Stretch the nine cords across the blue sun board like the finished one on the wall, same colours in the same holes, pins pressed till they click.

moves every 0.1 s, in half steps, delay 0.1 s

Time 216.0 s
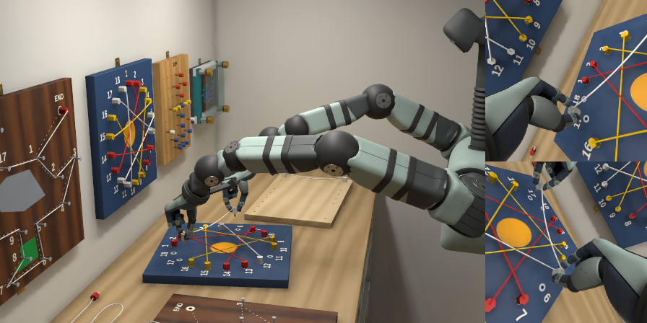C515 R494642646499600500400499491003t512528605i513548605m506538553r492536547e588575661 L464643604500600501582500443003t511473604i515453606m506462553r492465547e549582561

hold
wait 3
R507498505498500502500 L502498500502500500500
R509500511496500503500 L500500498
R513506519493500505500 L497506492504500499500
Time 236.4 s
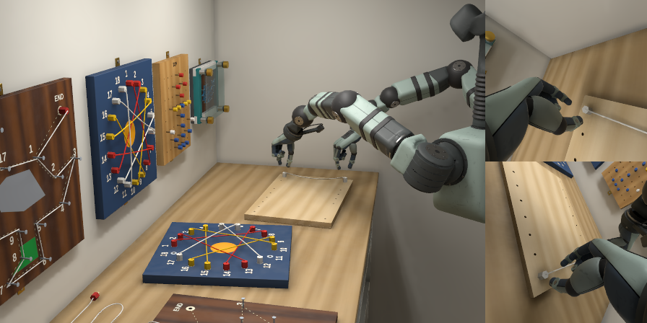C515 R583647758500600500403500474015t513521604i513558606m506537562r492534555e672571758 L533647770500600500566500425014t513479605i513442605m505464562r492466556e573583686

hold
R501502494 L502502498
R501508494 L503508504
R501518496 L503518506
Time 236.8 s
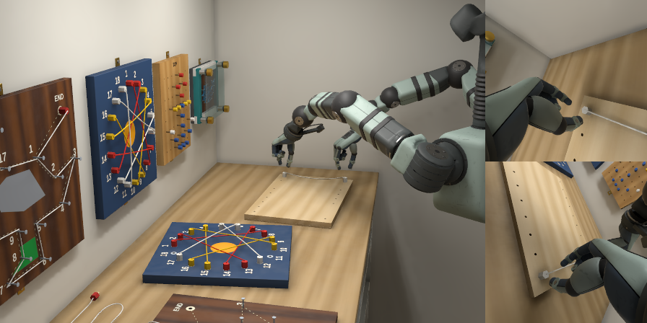C515 R583647757500600500403500474015t513521604i513558606m506537562r492534555e672572758 L533647771500600500566500425014t513479605i513442605m505464562r492466556e573584687

R501528496t500502500i500497500 L503524504t500497500i500502500
R501534496t500506500i500494500 L502530502t500494500i500505500
R501534496 L502528500
R502526498t500505500i500494500 L502524498t500495500i500505500
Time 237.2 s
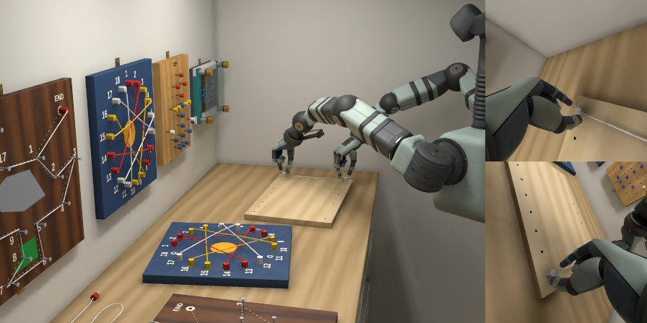C515 R583654757500600500403500474008t513525605i513554606m506537562r492534555e670575759 L533653772500600500566500425008t513475605i513446606m505464562r492466556e573587688

R502518498t500504500i500494500 L501516496t500495500i500505500
Rt500501500i501494500 L501508496t500495500i500506500
Rt500499500i501493500 Lt500497500i501506500
Rt500504499i501496499 Lt500495499i501505499
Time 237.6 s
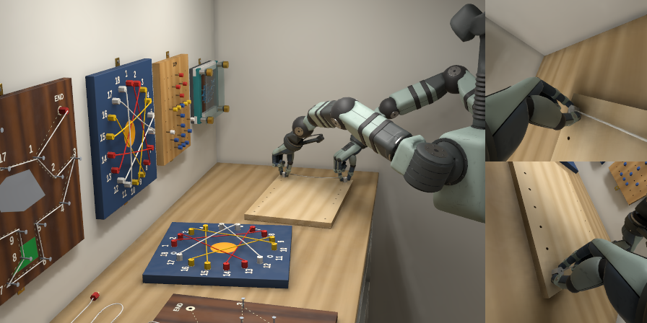C515 R583656757500600500403500474005t513525605i513549606m506537562r492534555e669576760 L533656772500600500566500425003t513472605i513449606m505464562r492466556e573588688

Rt501511497i502490496m500500499r500500499 Lt501489497i502511496m500500498r500500498
Rt501517496i502485494m500500497r500500497 Lt501484495i502516494m500500497
Rt501518495i502484493 Lr500500497
Rm500500497 Lm500500497
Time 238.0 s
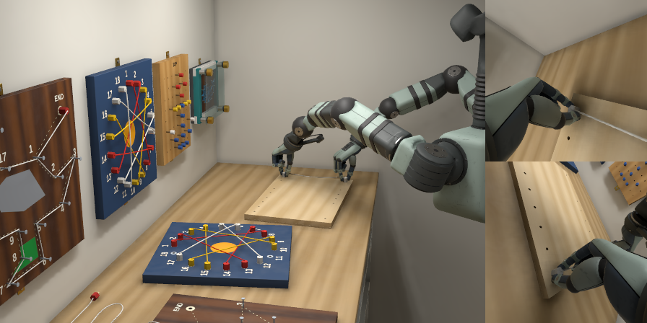C515 R583656757500600500403500474003t512527605i513547606m506537560r492534553e669576760 L533656772500600500566500425001t512471605i513451606m505464560r492466553e573588688

Rm500500497r500500498 Lr500500498
Rr500500498 Lm500500497r500500498
hold
Rm500500497r500500498 Lm500500497r500500498
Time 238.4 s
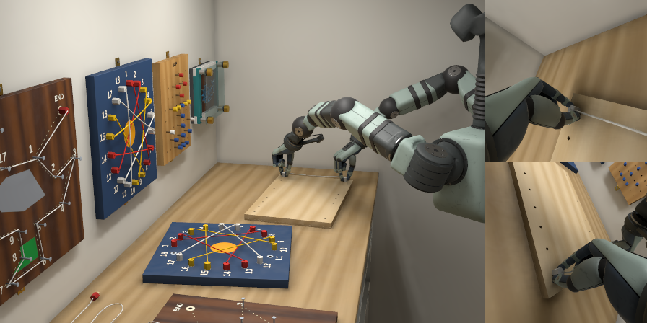C515 R583656757500600500403500474003t511527605i513547606m506537557r492534551e669576760 L533656772500600500566500425002t512471605i513451606m505463557r492466551e573588688

hold
Lm500500498r500500498
Rm500500498r500501498
Lm500499498r500499498
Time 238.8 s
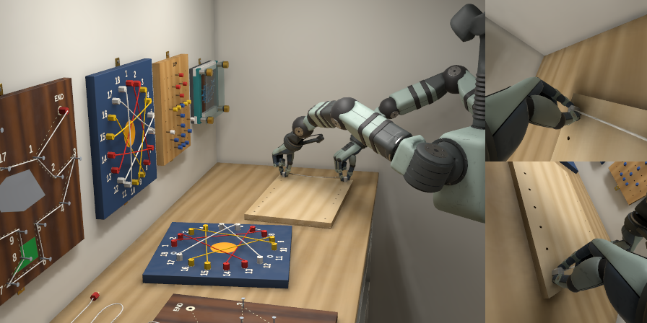C515 R583656757500600500403500474003t511527605i513547606m506537554r492534549e669576760 L533656772500600500566500425002t512471605i513451606m505463554r492466549e573588688

hold
hold
Rm500501499r500501499
Lr499499499
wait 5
R500494498 L502494498
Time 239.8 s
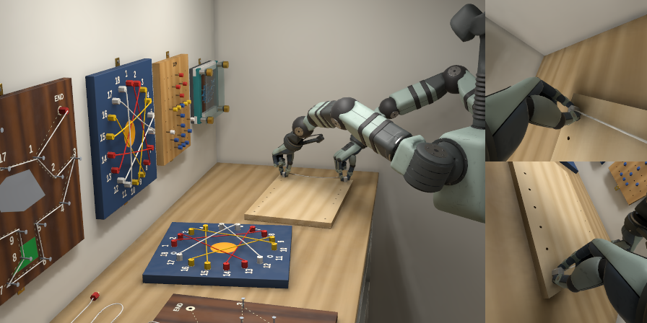C515 R583656757500600500403500474003t511527605i513547606m506538552r492536547e669576760 L533656772500600500566500425002t512471605i513451606m505462553r491464547e573588688

R500486498 L502486498
R502472498 L501472496
R499460496 L499460494
R494452489500496500500 L492454489500502500500
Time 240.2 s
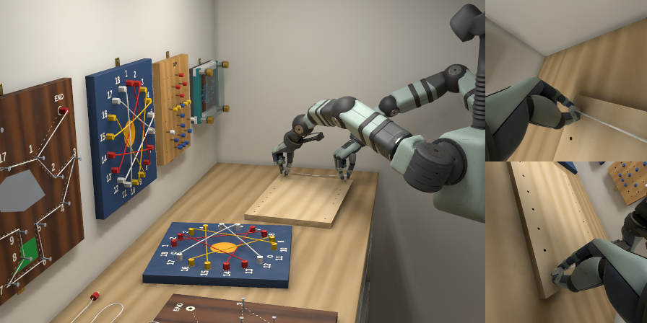C515 R582653757500600500403500474003t511527605i514547606m506538552r492536547e670573759 L533652772500600500566500425002t512471605i513451606m505462553r491464547e573586688

R483450478500492500500 L483454480500506500500
R467460460500486500500 L467462462500512500500
R450472444500482500500 L453472446500518500500
R438486427500476500500 L439486435502522500500
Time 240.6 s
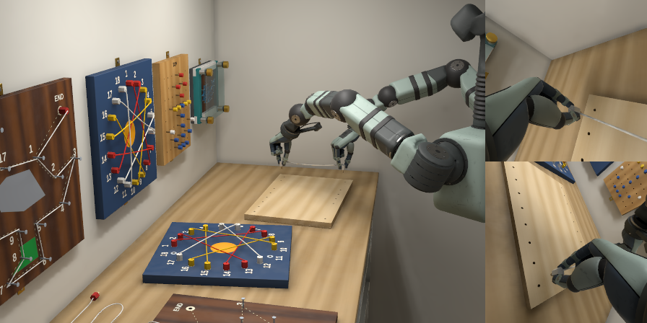C515 R577644751500600500406500467003t511527605i514547606m506538552r492536547e665570754 L528644766500600500561500421002t512471605i513451606m505462553r491464547e568580680

R431494420500472500500 L432494430502524500500
R429500419502472500500 L430498426500524500500
R429500419500472500500 L432498428500524500500
R433498422500474500500 L437498432500522500500
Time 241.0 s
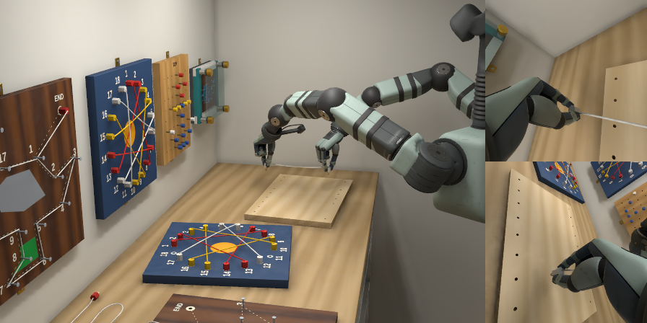C515 R562643735500600501414500449003t511527605i514547606m506538552r492536547e649574744 L513643752500600500547500412002t512471605i513451606m505462553r491464547e558579667

R443500431500476500500 L444498439500520500500
R457500445500482502500 L457498451500516500500
R471498463500488502500 L472498467500512500500
R486498482 L486496484
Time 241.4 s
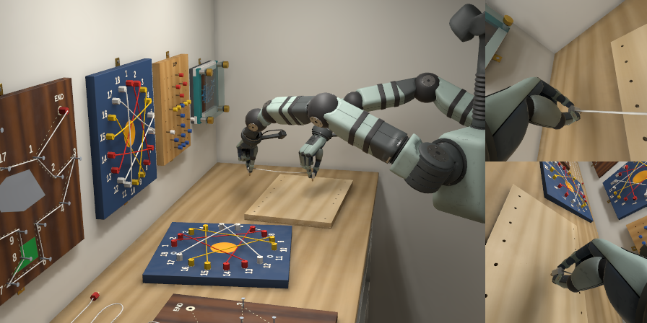C515 R551643723500600501422501437003t511527605i514547606m506538552r492536547e640579737 L503643741500600501535500406002t512471605i513451606m505462553r491464547e554580662

R497498494500496500500 L497498494
L504498497
hold
hold
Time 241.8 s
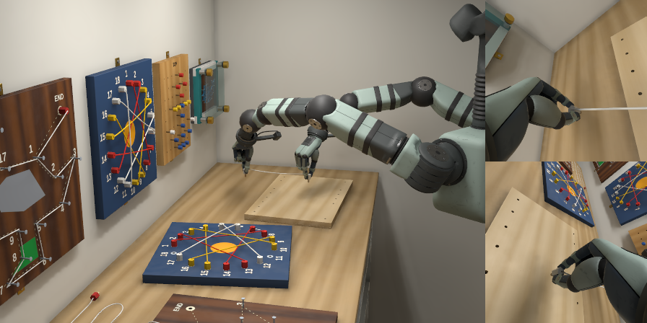C515 R549643720500600501425501434003t511527605i514547606m506538552r492536547e637581734 L501643739500600500533500406002t512471605i513451606m505462553r491464547e553581661

L504498499500502500500
hold
hold
hold
